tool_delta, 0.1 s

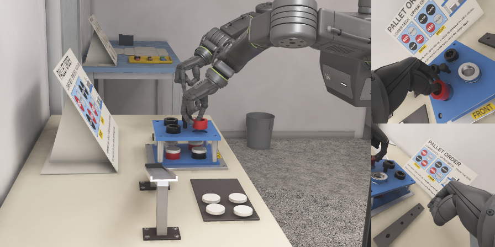R 7 325 1590, -13 96 -25, -89 -22 -39, 0, tips 17 37 67, 15 40 104, 5 37 62, -8 34 55, -19 33 51. L 34 357 1345, 0 100 0, 99 0 11, 2, tips 13 -30 104, 21 -45 105, 5 -45 105, -9 -36 47, -18 -35 43. Camera 476, 1 26 96, 100 -3 0

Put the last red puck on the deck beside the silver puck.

R500500500t500500500i500500501m500500500r500500500l500500500 L501500505500500500498t502486495i498508496m501505497r500500500l500500500
